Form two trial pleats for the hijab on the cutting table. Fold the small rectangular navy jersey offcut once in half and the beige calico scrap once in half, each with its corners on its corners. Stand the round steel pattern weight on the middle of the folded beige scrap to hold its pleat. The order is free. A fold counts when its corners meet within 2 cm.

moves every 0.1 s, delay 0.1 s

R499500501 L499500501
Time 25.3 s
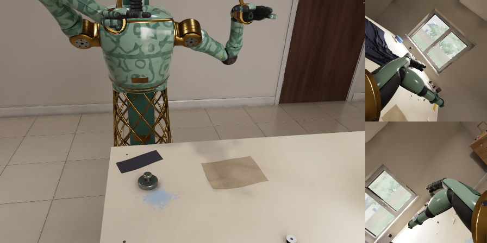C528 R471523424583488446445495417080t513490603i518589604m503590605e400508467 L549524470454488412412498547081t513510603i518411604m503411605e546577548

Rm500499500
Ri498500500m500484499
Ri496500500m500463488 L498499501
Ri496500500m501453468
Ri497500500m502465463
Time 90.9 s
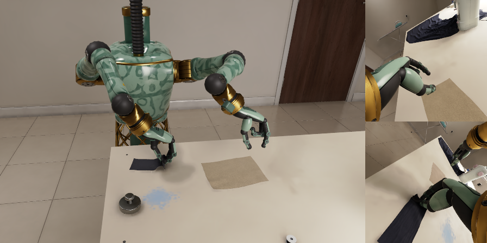C528 R487618421502600498600498503000t512537603i517547605m504546604e437554462 L551603418513594470404505474015t511480604i518441605m505463558e540563479

Rt502515493
Ri498488495
Rt502516493
R497496502500504497500
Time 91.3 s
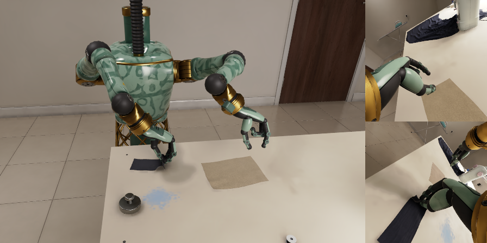C528 R487618421502600498600498503000t512537603i519546605m503545604e437554462 L551603418513594470404505473015t511480604i518441605m505463558e540563479

R496491502500508493500
R492487501499508489500i498487495m500494498
R487485501499507484500
R484487501499505481500i499487494
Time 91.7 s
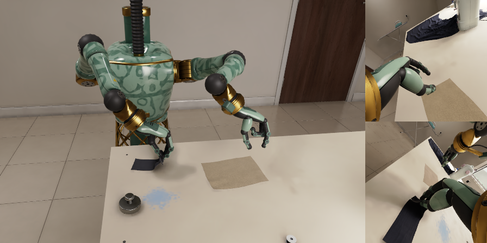C528 R485614421515599497599485493000t512537603i517546605m503545604e432550463 L551603418513594470404505474015t511480604i518441605m505463558e540563479

R482491500499502481500t504517492i500486494
R482497500499500480500
R483502501499500480500
R484506501499500480500e458533485
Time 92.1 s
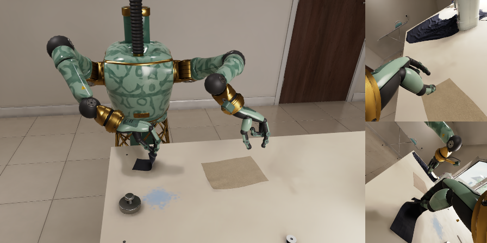C528 R478611420547588494587452491000t511536603i514546605m503544604e407553456 L551603418513594470404505474015t511480604i518441605m505463558e540563479

R485510501498500480500e464538487
R487512500498500483500e476535490
R491512501499500486500
R495508502499500492500
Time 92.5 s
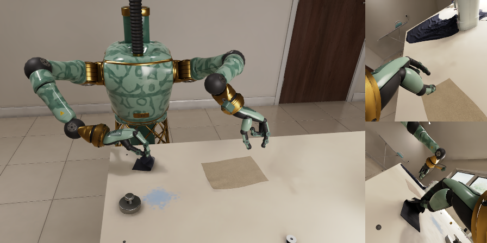C528 R474614420567574493573433492000t511536603i514546605m503544604e396565453 L551603418513594470404505474015t511480604i518441605m505463558e540563479

R498503501
R500500501500500500500
hold
hold
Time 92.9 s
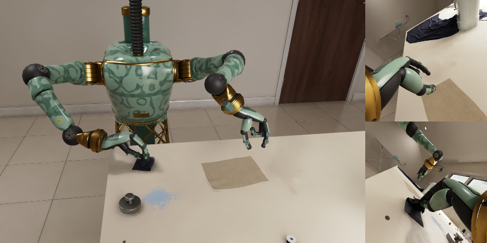C528 R473616420570571492570429492000t511536603i514546605m503544604e394569452 L551603418513594470404505473015t511480604i518441605m505463558e540563479

hold
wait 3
R502500501
R505500500
R506500500
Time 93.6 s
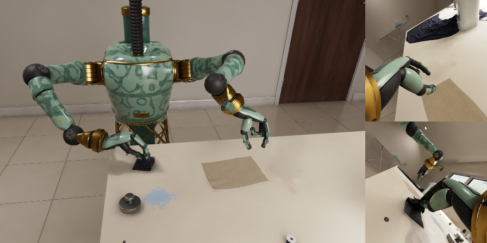C528 R475616420570571492570429492000t511536603i514546605m503544604e395569452 L551603418513594470404505473015t511480604i518441605m505463558e540563479

R505500501
R503500501
hold
hold
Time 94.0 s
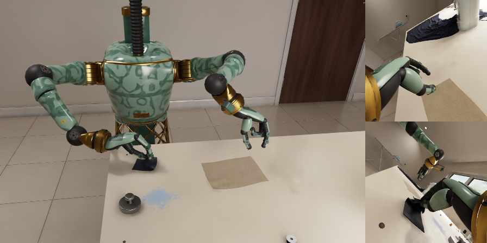C528 R476616420570571492570429492000t511536603i514546605m503544604e396570451 L551603418513594470404505474015t511480604i518441605m505463558e540563479

hold
Rt504515493i502488495m501496498
Rt503503498i503497498m501503500
Rt502490501i503508500m501511501
Rt501485502i502512501m500513501
Rt501484502i501513501m500511501
Rt500491500i501507500m500505500
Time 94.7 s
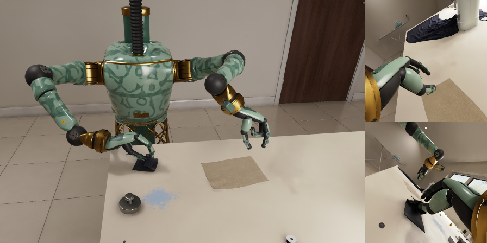C528 R476616420570571492570429492020t513523605i517556605m503557605e396570451 L551603418513594470404505473015t511480604i518441605m505463558e540563479

Rt500497500i500502500
hold
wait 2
R500500501501501505500
R501500501501501510500
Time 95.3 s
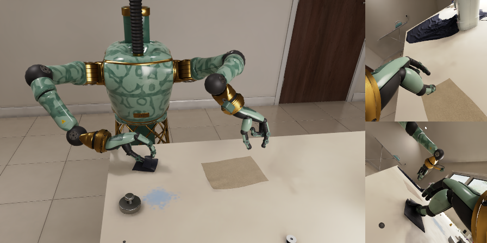C528 R476616420570571492570429492025t513520605i518558605m503558605e396570451 L551603418513594470404505473015t511480604i518441605m505463558e540563479

R503500502501500514500
R503500502501500516500
R503501501502501518500
R503501501502501519500
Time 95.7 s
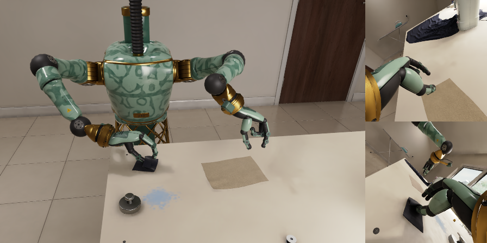C528 R477617420552585494585448490025t513520605i518558605m503558605e405558454 L551603418513594470404505473015t511480604i518441605m505463558e540563479

R503501500501500519500
R502502500501500519500
R502502501502501518500
R502502501502501517500
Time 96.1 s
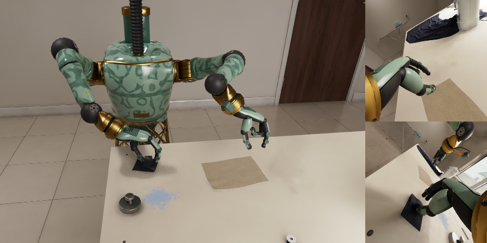C528 R478618419524597496596476488025t513520605i518558605m503558605e422549459 L551603418513594470404505473015t511480604i518441605m505463558e540563479

R501502501501501514500
R500502501501501511500
R499501502500500506500
R499500502500500502500
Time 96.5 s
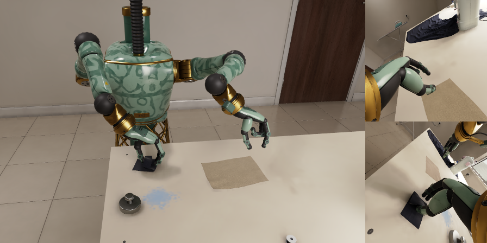C528 R478619419505600497599495487025t513520605i518558605m503558605e431549463 L551603418513594470404505473015t511480604i518441605m505463558e540563478

hold
hold
R497500501t500506500i500495500m500496500
R495500502i500494500m500495500
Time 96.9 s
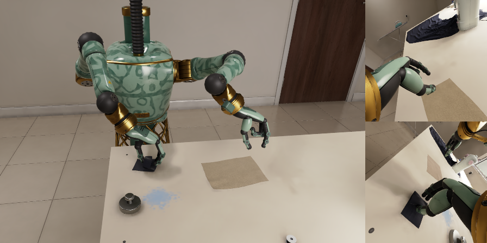C528 R478619419503600498599497487025t513520605i518558605m503558605e432549463 L551603418513594470404505474015t511480604i518441605m505463558e540563478

R493499502t500506500i500494500m500495500
R493498502t500501500i500499500m500499500
R492497502t501509497i500494498m500497499
R492497502t502517494i500489496m500495498
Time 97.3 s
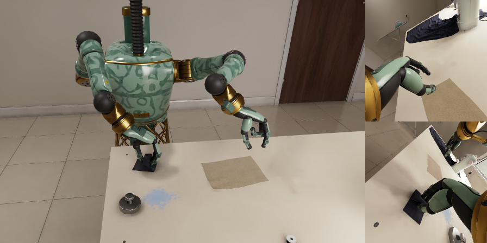C528 R475618420503600497599496487014t513526605i518552606m503553605e430547464 L551603418513594470404505474015t511480604i518441605m505463558e540563478

R490498503t502519493i499487496m500494498e492500497
R488499503
R486500503t501510496i499492497
R485502503t501508497i500493497
